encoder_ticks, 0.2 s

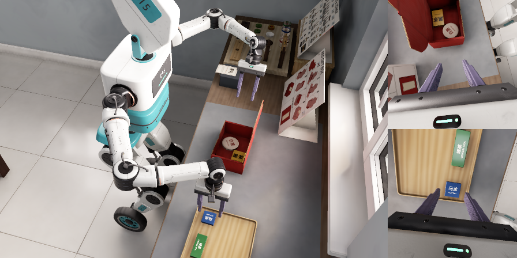R joints 85 60 -90 91 -96 89 -60, 487 -382 65, 0 -7 -100, -100 -2 1, 72. L joints 96 57 -92 95 -66 79 -55, 480 216 159, -1 -42 -91, -100 2 0, 60. Torso joints 294. Base. Camera 629 -1070 1298, -20 65 -74, 95 32 2
3016,2734,1030,3084,958,3055,1363,72,3140,2699,1005,3125,1296,2942,1421,60,294,0,0,2048

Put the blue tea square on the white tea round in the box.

3014,2735,1031,3074,959,3054,1378,72,3140,2699,1005,3125,1296,2942,1421,60,294,0,0,2048
